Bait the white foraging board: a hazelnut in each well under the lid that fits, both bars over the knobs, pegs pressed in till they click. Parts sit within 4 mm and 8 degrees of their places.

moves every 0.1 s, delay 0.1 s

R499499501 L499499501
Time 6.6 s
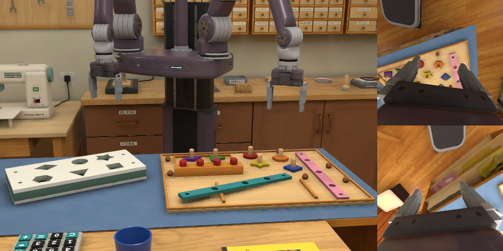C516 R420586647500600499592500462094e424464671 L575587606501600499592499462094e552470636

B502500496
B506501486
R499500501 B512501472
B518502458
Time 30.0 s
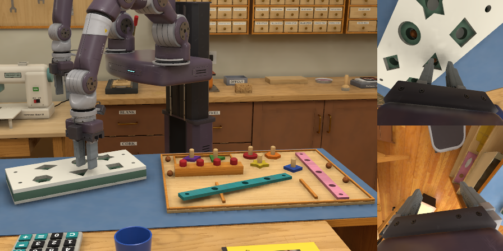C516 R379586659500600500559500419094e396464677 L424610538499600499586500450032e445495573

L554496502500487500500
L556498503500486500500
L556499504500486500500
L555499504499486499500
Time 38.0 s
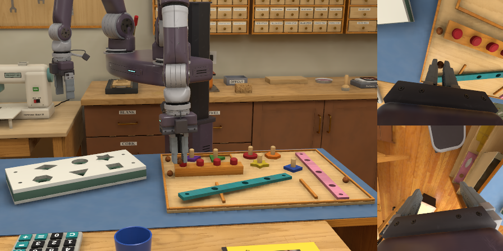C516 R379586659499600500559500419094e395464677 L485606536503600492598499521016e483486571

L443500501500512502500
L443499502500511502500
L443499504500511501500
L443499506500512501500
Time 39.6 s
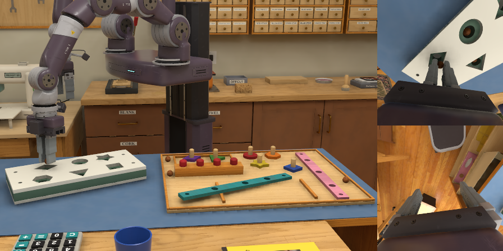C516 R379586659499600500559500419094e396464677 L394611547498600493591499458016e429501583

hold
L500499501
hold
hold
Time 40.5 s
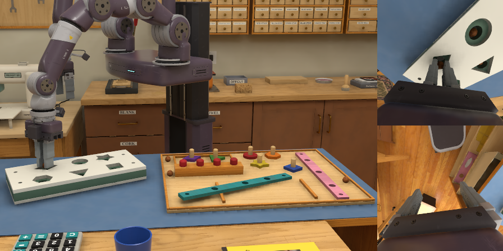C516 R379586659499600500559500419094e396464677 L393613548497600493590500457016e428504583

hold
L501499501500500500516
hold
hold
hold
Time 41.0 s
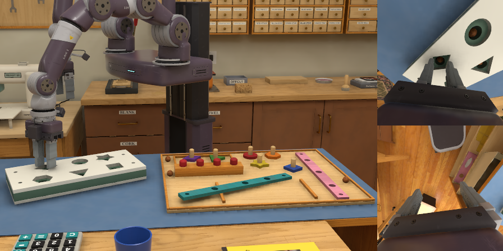C516 R379586659499600500559500419094e396464677 L393613548497600493590500457032e428503583

L503496502500501500500
L509490503500503500500
L521487504500506500500
L534489506501511500500
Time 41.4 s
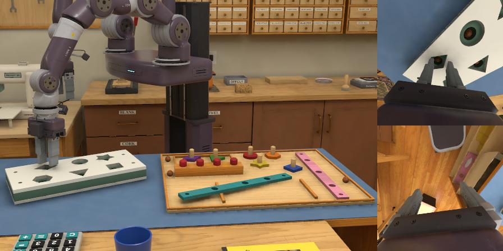C516 R379586659500600500559500419094e396464677 L395611548496600493589500454032e429501583

L544493509501514499500
L549496512501515499500
L550498514501516499500
Re500500501 L550499515501516499500e522485493
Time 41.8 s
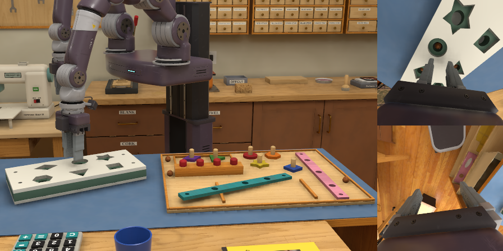C516 R379586659500600500559500419094e396464677 L415609552496600495577500437032e438492582

L551499517501516498500
L550499519501516498500
L549500521502516498500
L549499522503516496500
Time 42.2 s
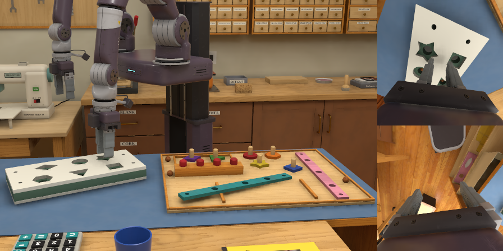C516 R379586659500600500559500419094e396464677 L434609558496600497562500422032e448486580

L549499524502516496500
L547500525501516498500
Re500500500 L546500526501516499500e530497506
Re500500499 L545501528501516500500e536500517
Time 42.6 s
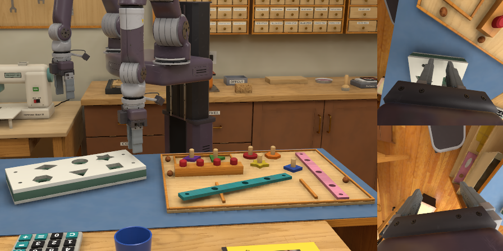C516 R379586659500600500559500419094e396464677 L457609569500600499538500408032e459483579

L542502528500516500500
L537504525500514500500
L528508519500511499500
L517512511500507499500
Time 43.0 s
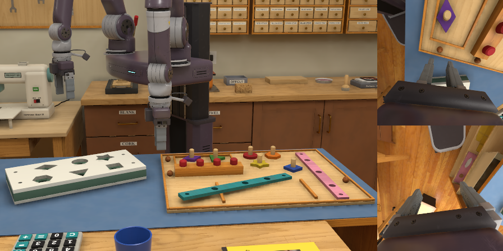C516 R379586659499600500559500419094e396464677 L474611581499600499517500402032e474484586

L508510506
L503504502500501499500
L501500500
hold
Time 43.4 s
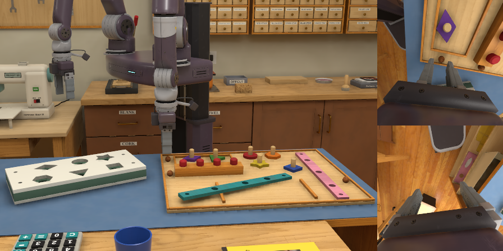C516 R379586659499600500559500419094e396464677 L478615583500600499512499401032e478488591

hold
L501503500
L501507499
L501510499
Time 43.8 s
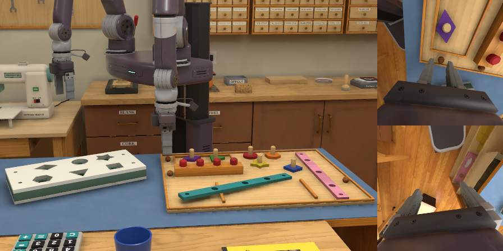C516 R379586659499600500559500419094e396464677 L478616582500600500513500401032e478489592

L500511499
L500510500
L500507501
L500503501
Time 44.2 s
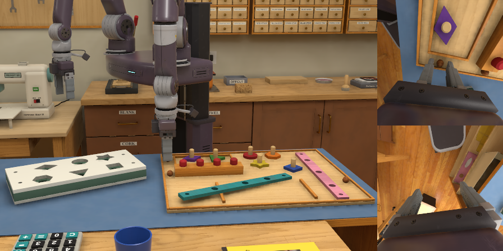C516 R379586659499600500559500419094e396464677 L478621582500600500513500401032e478494591

hold
hold
L500499501500500500481
hold
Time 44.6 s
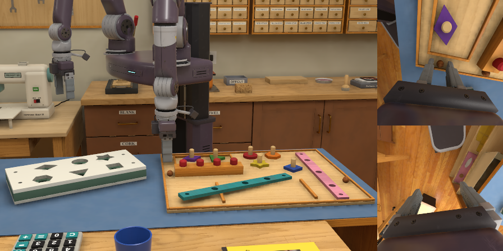C516 R379586659499600500559500419094e396464677 L478621582500600499513499401030e478495592

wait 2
L501498501
L501490501
L499480500
L491473497500498500500
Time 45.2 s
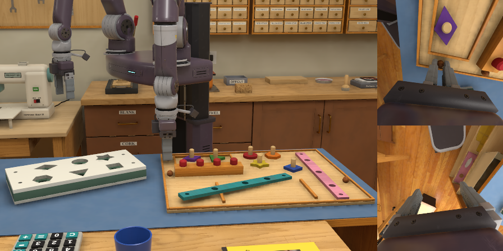C516 R379586659499600500559500419094e396464677 L478619582500600499513499401017e479493592

L480471493500496500500
Re500500501 L467477487500494501500e472477477
L457487484501493501500
L451496484501492501500
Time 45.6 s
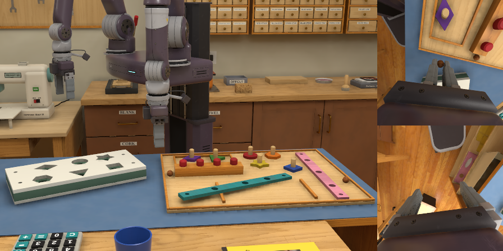C516 R379586659499600500559500419094e396464677 L469608578500600499518499402016e472482589

L450500485500492501500
L450502489499492501500
L451505492499492501500
L454507494500492501500
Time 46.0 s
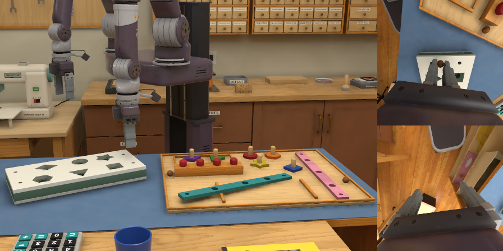C516 R379586659499600500559500419094e396464677 L448607571500600499530499404016e454481583

L460510495500493501500
L474513497500496501500
L488514499
L496509500
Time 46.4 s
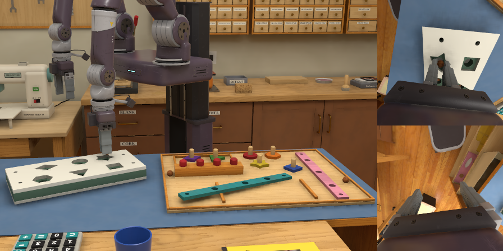C516 R379586659499600500559500419094e396464677 L431611568500600500538500408016e443487583

hold
hold
hold
L500500501500499500516
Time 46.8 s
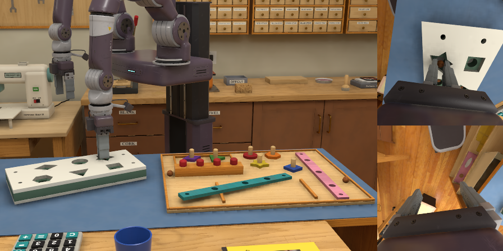C516 R379586659499600500559500419094e396464677 L430614568499600500538500408016e441489582

hold
hold
hold
L502497501
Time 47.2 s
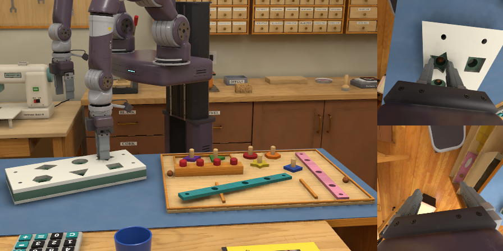C516 R379586659500600500559500419094e396464677 L430614568499600500539500408032e441489582

L507492498500501500500
L515488494
L529489488500501500500
L541492482500502500500
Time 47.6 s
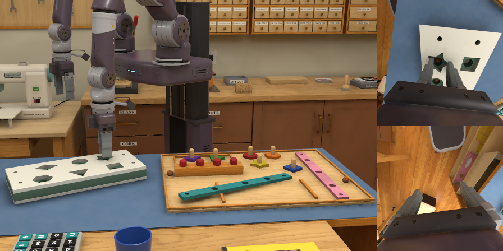C516 R379586659500600500559500419094e396464677 L433611567499600500538500408032e444486582

L548496481
L552498481500502499500
L553500483499502499500
L553501485499502499500
